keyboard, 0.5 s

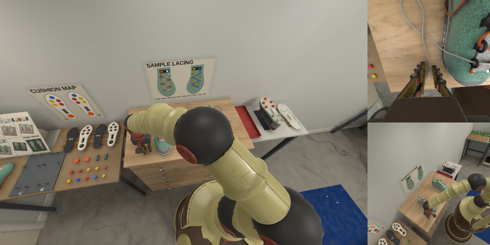R -213 763 341, 0 100 0, 99 0 10, 18. Camera 1733, 0 82 58, 100 -1 0

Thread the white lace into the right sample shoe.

> a1 f1 x9
